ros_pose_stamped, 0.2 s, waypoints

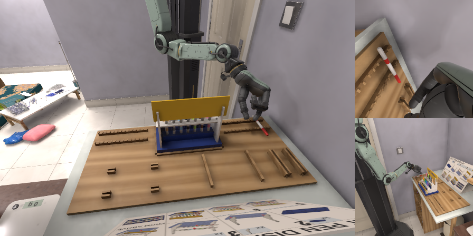R -35 624 106, 51 53 -67, -75 65 -6, 3, tips 19 40 148, 21 72 150, 8 52 89, -13 48 79. Base. Camera 453 913 489, -39 -68 -62, -86 51 -1
pose: {position: {x: -0.0353, y: 0.6236, z: 0.1057}, orientation: {x: -0.392, y: 0.827, z: 0.141, w: 0.378}}
gripper: {position: 0.0031}
thumb: {thumb_x: 0.0194, thumb_y: 0.0399, thumb_z: 0.1485}
index: {index_x: 0.0212, index_y: 0.0718, index_z: 0.1502}
middle: {middle_x: 0.0080, middle_y: 0.0524, middle_z: 0.0892}
ring: {ring_x: -0.0133, ring_y: 0.0484, ring_z: 0.0794}
base: {forward: 0.0000, left: 0.0000, turn_left: 0.000}

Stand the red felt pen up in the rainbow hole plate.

pose: {position: {x: -0.0596, y: 0.6427, z: 0.0966}, orientation: {x: -0.443, y: 0.832, z: 0.135, w: 0.305}}
thumb: {thumb_x: 0.0196, thumb_y: 0.0407, thumb_z: 0.1485}
index: {index_x: 0.0210, index_y: 0.0718, index_z: 0.1502}
middle: {middle_x: 0.0080, middle_y: 0.0520, middle_z: 0.0885}
ring: {ring_x: -0.0133, ring_y: 0.0482, ring_z: 0.0787}
base: {forward: 0.0000, left: -0.0001, turn_left: 0.000}
